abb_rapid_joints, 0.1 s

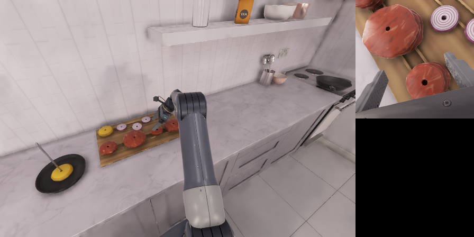R joints 20 60 50 42 75 78, 680 -69 114, 22 61 -77, 94 -35 -1, 88. Torso joints 579. Base. Camera 18 113 701, 69 -36 -63, -46 -89 0
MoveAbsJ [19.6,59.9,50.0,41.9,74.7,77.6], vmax, fine, tool0;
g_MoveTo 88.0;
Set_torso [578.8];
Set_base [0.0,0.0,0.0];

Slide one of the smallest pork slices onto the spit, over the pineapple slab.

MoveAbsJ [20.5,62.0,48.5,41.8,74.7,76.6], vmax, fine, tool0;
Set_base [-0.1,0.2,0.0];
